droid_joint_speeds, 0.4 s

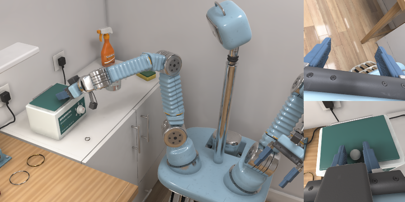R joints 59 -16 34 96 -65 67 76, 331 -588 165, 2 -85 -53, -100 -2 0, 36. L joints 5 -32 0 116 15 61 138, 352 254 115, 61 -42 -68, -48 -87 11, 94. Torso joints 252. Camera 1245 274 921, -75 -37 -55, -45 89 0

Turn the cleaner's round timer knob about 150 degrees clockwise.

[-0.02, -0.04, 0.23, 0.08, -0.09, 0.39, -0.19, 0.54, 0.00, 0.00, 0.00, 0.00, 0.00, 0.00, 0.00, 0.00, 0.000]
